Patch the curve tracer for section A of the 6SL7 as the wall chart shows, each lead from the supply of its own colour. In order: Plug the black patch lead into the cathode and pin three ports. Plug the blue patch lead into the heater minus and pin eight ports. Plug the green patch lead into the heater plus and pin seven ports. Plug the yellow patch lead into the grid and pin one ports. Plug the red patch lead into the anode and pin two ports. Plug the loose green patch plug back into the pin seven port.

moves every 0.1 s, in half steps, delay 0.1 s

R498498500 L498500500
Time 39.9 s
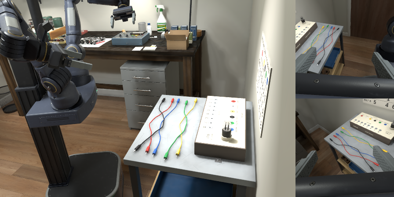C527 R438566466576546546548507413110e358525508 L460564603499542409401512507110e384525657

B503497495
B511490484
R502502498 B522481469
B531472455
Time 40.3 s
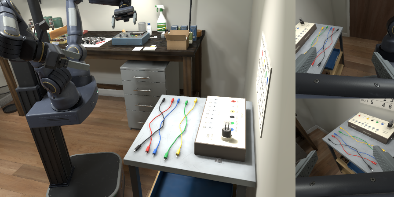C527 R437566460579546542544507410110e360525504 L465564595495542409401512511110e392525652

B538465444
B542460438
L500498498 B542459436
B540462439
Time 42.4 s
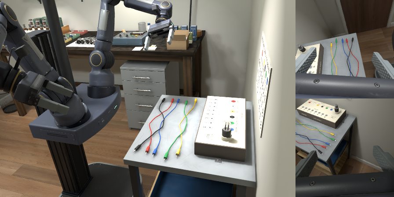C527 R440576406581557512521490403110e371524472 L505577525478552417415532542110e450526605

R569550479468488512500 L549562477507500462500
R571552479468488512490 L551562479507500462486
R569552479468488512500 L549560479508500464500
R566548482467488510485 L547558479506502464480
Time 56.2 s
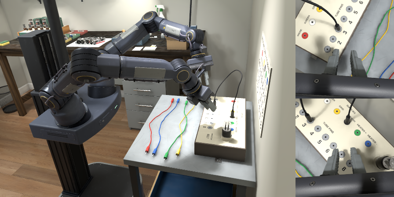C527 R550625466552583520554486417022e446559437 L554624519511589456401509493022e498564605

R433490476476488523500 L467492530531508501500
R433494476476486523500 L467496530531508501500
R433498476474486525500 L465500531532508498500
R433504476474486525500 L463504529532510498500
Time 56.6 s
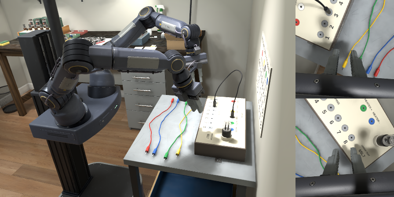C527 R534623460533594506566481427022e440551440 L546623526510597480401511502022e494555601

R430508474476486523500 L465510531532508498500
R430514474476488523500 L465516531530508499500
R432518474476488523500 L465520529530508499500
R433522476476488523500 L467522530533508500500
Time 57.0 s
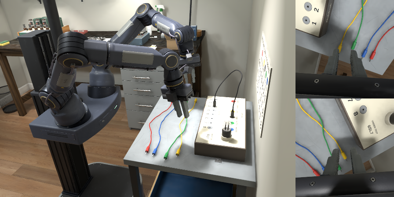C527 R521626456518598492575481437022e437548441 L540625532511599500401511510022e493552598

R435524477476488523500 L469526528532508498500
R439528479476486525500 L469530528530508499500
R441530478476486525500 L469532528530508499500
R443534480476488523500 L472534525530508499500
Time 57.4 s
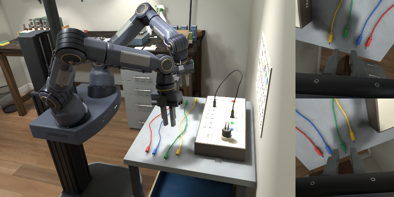C527 R506633450501596474585486449022e437546443 L533633539513596525402509519022e493551591

R448536483476488523500 L474536523530508499500
R454536484476488523500 L478538522530508499500
R461538487474486523500 L481540520530508499500
R468538490475486521500 L484540515530508499500
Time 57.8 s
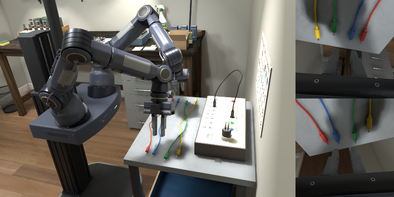C527 R496641446488589456591493460022e442548446 L528641544517587546404505527022e496554583

R478538492475488521500 L488538510532508498500
R485536495477488520500 L491536508530508499500
R494520499486492513500 L494520503516504499500
R496506501 L496506501
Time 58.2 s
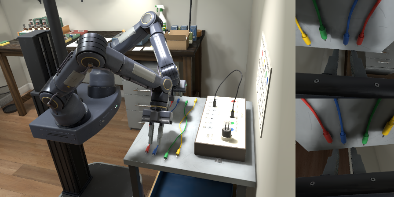C527 R493648445481579442595500468022e449552450 L527649545520577561405500532022e498559574

hold
L498498502500500500500
R498502500 L500502502
R498516500500502500500 L500516502
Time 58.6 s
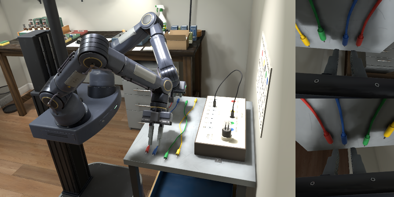C527 R493648445480579441595500469022e451553450 L527649545521577561405500532022e499560573

R498532498 L498532500
R498534498 L498532500
R498526498 L498526500
R496514501
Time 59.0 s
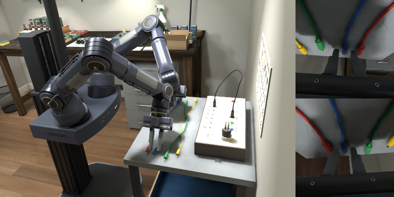C527 R493655445480579441595500468022e453556450 L527655545520576561405500532022e500563572

R498504502 L498502502
hold
R500498500500502500478 L498500500500500500478
R498498500
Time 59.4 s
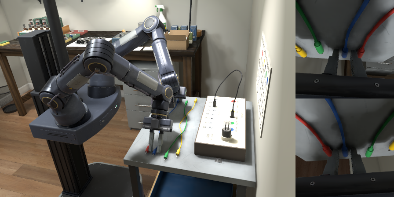C527 R492656445480579442595500468022e454557450 L527656546521577561405500532022e501564571

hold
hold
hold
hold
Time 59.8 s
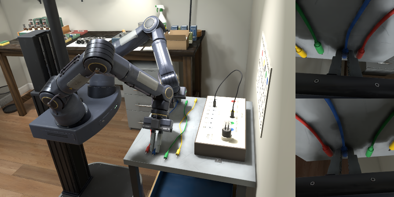C527 R492656445479579442594501467011e454557450 L527656546520577561405500532011e501564571

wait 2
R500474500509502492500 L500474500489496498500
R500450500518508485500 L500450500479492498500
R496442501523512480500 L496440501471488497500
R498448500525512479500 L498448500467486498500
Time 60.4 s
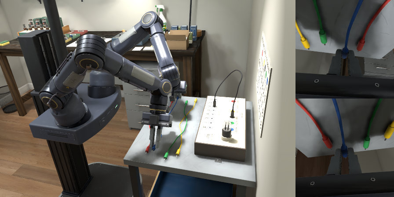C527 R493649445483585450593496463012e448553448 L527649545519582553404504528012e499559576

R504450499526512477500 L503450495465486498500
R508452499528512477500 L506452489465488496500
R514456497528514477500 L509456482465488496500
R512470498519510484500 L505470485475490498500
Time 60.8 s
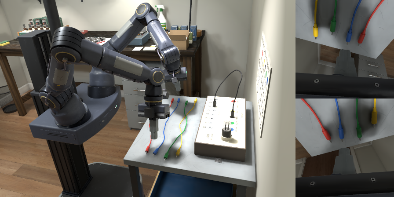C527 R494637444497596471586488451000e430543441 L528637543516594528402513515000e491549592

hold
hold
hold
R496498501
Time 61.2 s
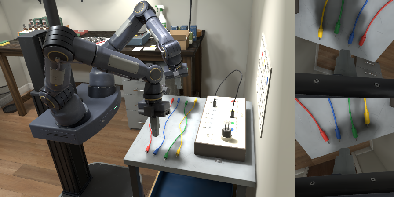C527 R495636444499597474585487450000e429543441 L528636542516596525402513512000e491549593

hold
hold
R498506500490500510511 L497506505513502502511
R496514503479500518522 L496514509525506504522
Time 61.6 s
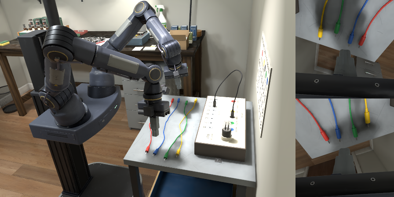C527 R495636444498596473586488450000e428543441 L528636542516595526402513512000e491549593

R496522503476498523500 L498522511529506503500
R494526501476498523500 L496526513531506502500
R494532501476498523500 L494530513531506502500
R494534503476498523500 L496532511531508502500
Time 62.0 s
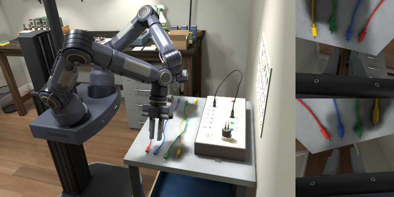C527 R494643444481587455588495453022e444549446 L528643545515586549402506520022e496554581

R494532503475500521500 L498532509529506503500
R494530503479500518500 L495532507525506504500
R496518503488500510500 L497518505514504501500
R498504500 L498504502
